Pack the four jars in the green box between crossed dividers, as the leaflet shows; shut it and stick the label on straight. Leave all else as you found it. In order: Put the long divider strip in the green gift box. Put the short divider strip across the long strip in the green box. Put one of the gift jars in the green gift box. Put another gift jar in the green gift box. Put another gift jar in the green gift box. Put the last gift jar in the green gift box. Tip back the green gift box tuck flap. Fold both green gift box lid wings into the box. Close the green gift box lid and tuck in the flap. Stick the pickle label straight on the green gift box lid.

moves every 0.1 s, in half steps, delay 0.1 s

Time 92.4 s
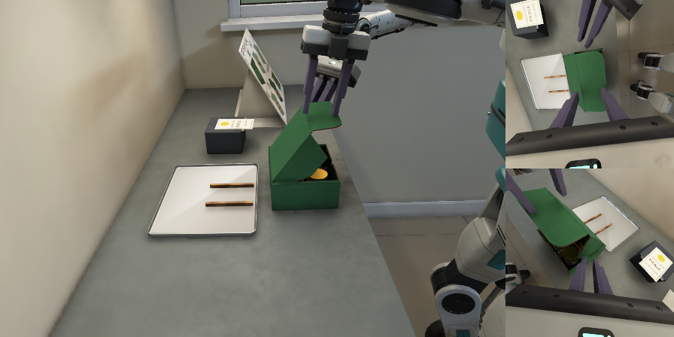C530 R529603472454578458429495570016e627545535 L532582439484599500599516499055e548513364

R475514497509432492500
R477516498510434493500
R479520495508442496500 L502504501500500503500
R483530493505456496500 L504506501501500506500
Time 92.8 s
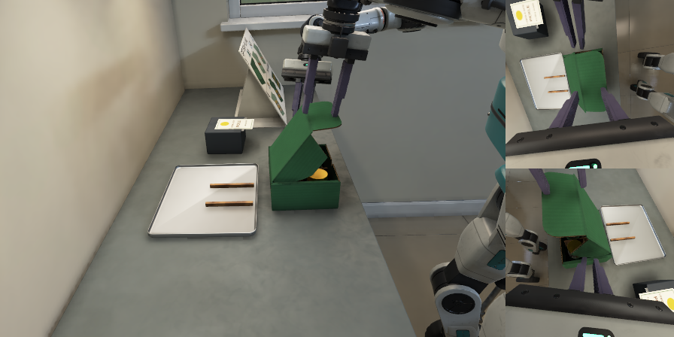C530 R524606471484583446403498526016e608547525 L532583439484599500599516499055e548513364

R489536492504472498500 L510512500500500510500
R494542491504486498500 L513520499499500514500
R499538492 L516524499499500519500
R499530494502500501500 L517522500500500520500
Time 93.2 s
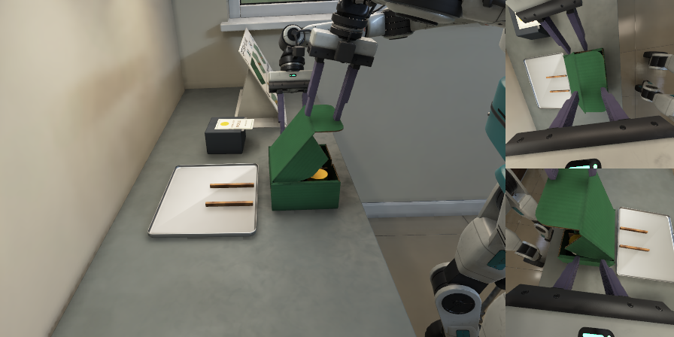C530 R521613469499584446400500502050e596549515 L534585439477597500597523499055e548513364

R500520497 L513518499501500516500
R498512499 L507512500500500510500
L503508500
hold
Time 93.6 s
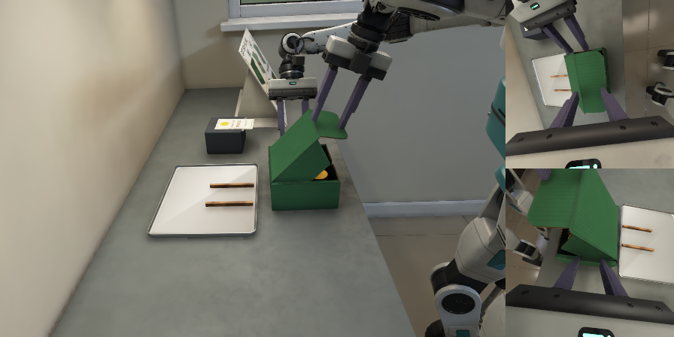C530 R521617468499584446400500502050e596551514 L537589439465594501594535499055e549512365

hold
hold
L500510500
L500520500
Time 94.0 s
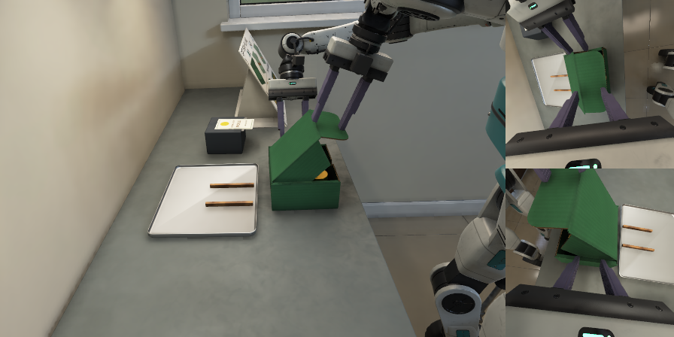C530 R521617468499584446400500501050e596551514 L537589439465594501594535499055e549512366

L498534499
L496544499499500502500
L487548501498500506500
L478546499498500509500
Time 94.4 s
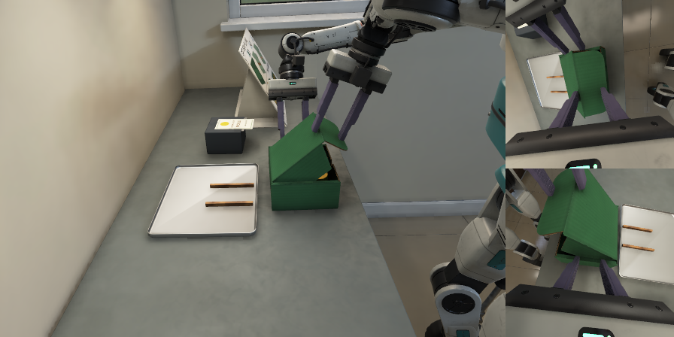C530 R521617468499584446400500501050e596551514 L537597439465594500594535499055e548515366

L476542499499500514500
L478538499500500520500
R499510502 L488534499501500523500
L498532499501500523500e511502533
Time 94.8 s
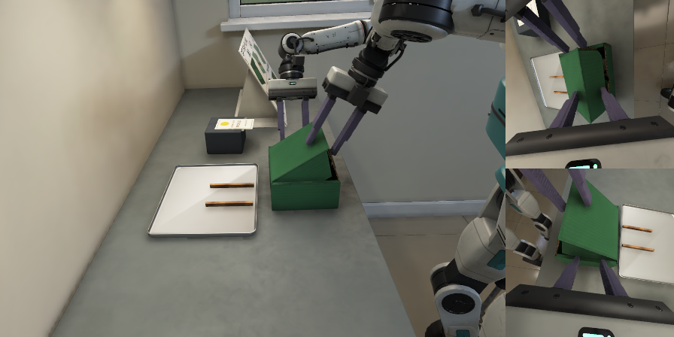C530 R521617468499584446400500501050e596551514 L533605439454589500589546499055e549519369

L506530499499500519500e511506533
L513536499498500509500
L520538500498500489500
L523540499500502470500
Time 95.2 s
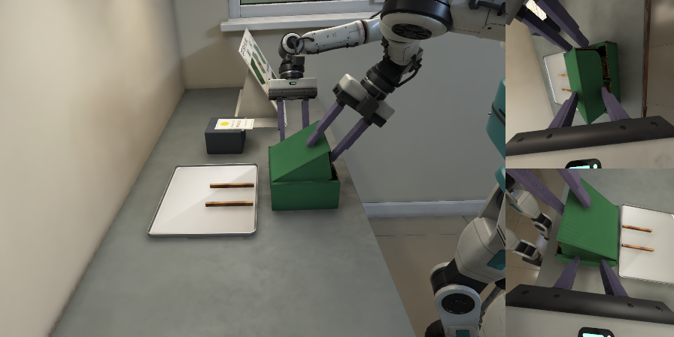C530 R521617468499584446400500502050e596551514 L533607439441580501580559500058e551519375

L526542499499502457500
L528546499500502450506
L530554500500502450500
L530562500500502453500
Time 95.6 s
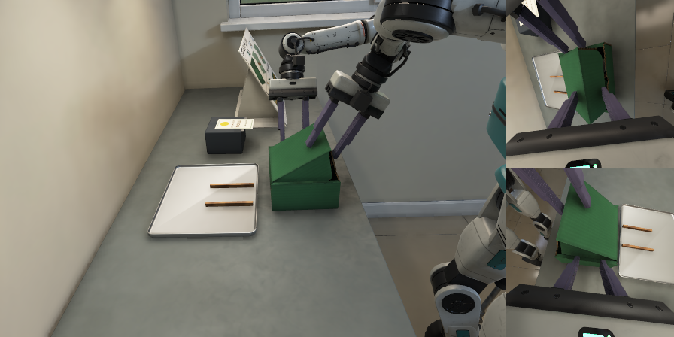C530 R521617468499584446400500502049e596551514 L534606439455589500589545500059e549519371

R498502503 L533574499500502460500
R497494510 L533586499499502464500
R493506502 L495504504498500499500
hold
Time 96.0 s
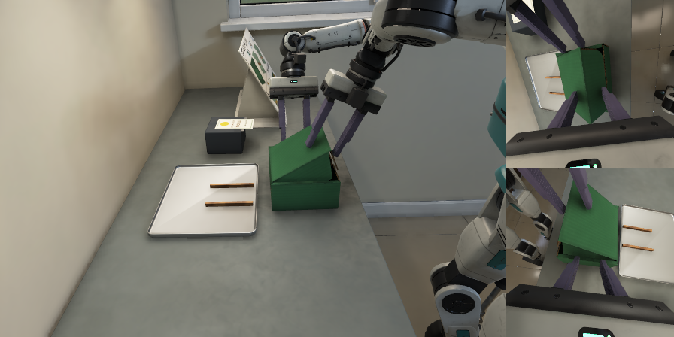C530 R522616469498585447400499502050e596551514 L534606439459591500591541501058e548520369

L492506501502498494490
hold
R498504499 L504508498500500497509
hold
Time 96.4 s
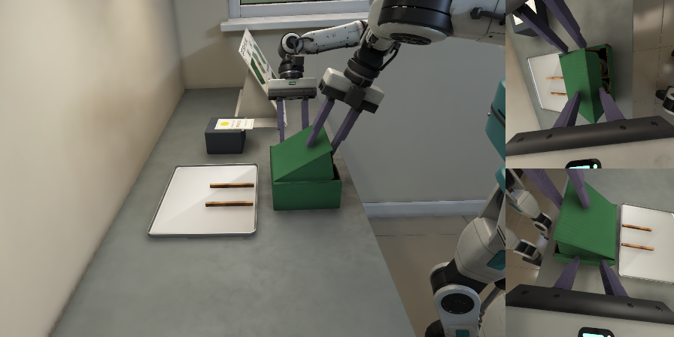C530 R521617469499584446400500502050e596551514 L533605440460591501592540501046e548519369

hold
hold
L498504499500500497497
L501504498500500500490
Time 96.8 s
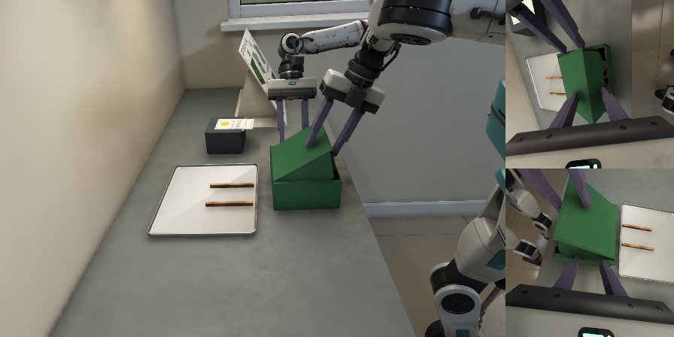C530 R521617469499585447400500502050e596551514 L534606440460592500592540500056e548519369

R498506499 L503506500500500503500
R498508499 L506508499499500504500
L513512499499500504500
R497510500 L517514500499500504500
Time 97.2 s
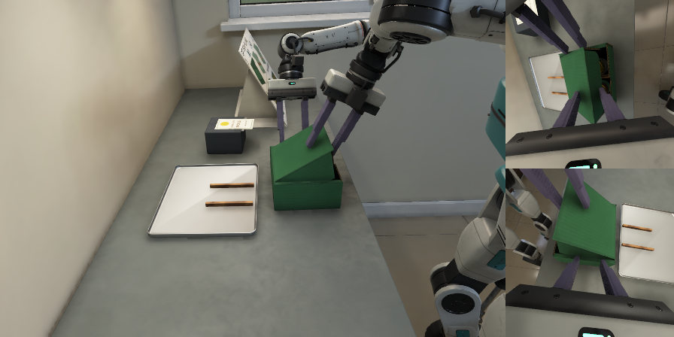C530 R521617468499584446400500501050e595551514 L533606440456590501590544501048e549519370

L519516501499500504500
L519518501499500504500
L519522501499502502500
R499502502500500500500 L499500502500500500500
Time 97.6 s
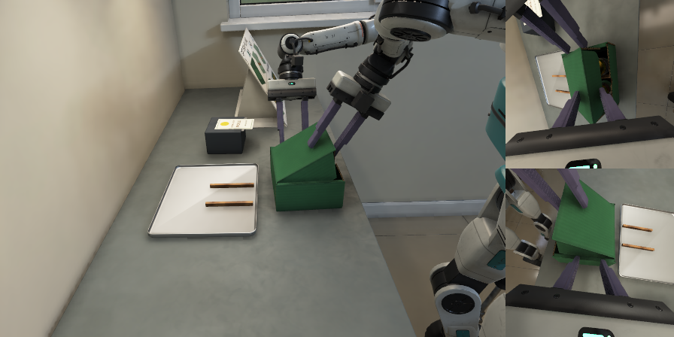C530 R521617468500584446400501502050e595551513 L534606439449586500586551502048e550519372

L499500502
hold
hold
hold
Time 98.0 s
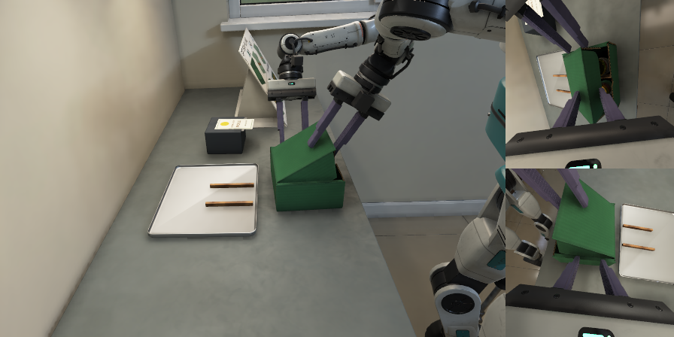C530 R521617468500584446400501501050e595551513 L534606439449586500586551502047e550519373

hold
R498494506 L502498501500500493500
R499488512 L504492501501500486500
R504482518497506500500 L507484500500500480500
R512480524494514498500 L508476499501500476500
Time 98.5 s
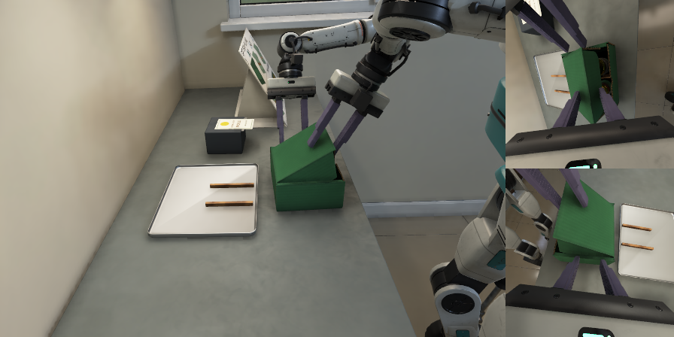C530 R521616470500584446400501502050e595551514 L534605439453588500588547502047e549518371

R523484522488524496500 L504470498500500473500
R525492513488526496500 L501474498499500477500
R515496506 L500488497
hold
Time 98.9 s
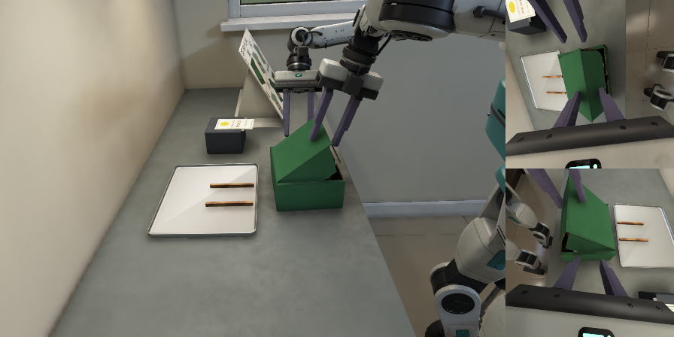C530 R525613474493581441401503517050e604551522 L535600439470596499596530502046e548518367

hold
R500500500500500500500 L500500500500500500500
hold
hold
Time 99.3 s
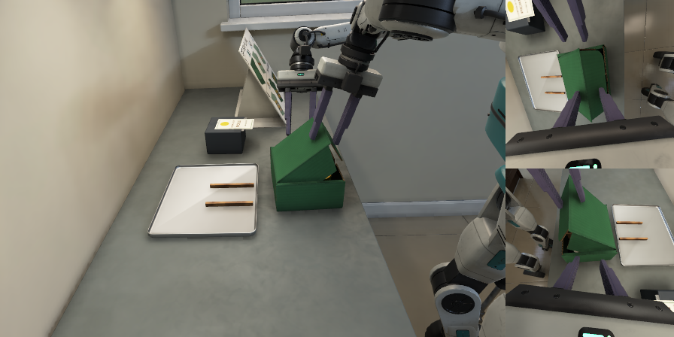C530 R526612474492580441402503518050e605551523 L535599439471596500596529502046e548518366

hold
hold
R506498502498506499460 L498496499500500497510
R512494504494514498460 L500490497500498493500
R523488509487524498460 L496480495501498486500
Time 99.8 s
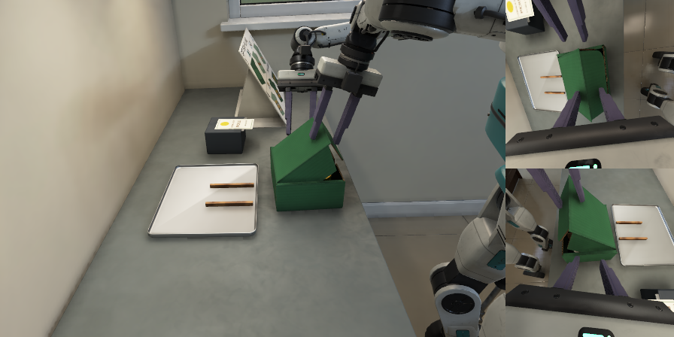C530 R526612474491580441402504520050e606551523 L535599439472596500596528502046e548518366

R533484512482534497500 L495474494500498483500
R541480512479544495500 L492472491500498483500
R545480506478548493472 L492474491500500483500
R545486496478550493500 L492480494501500486500
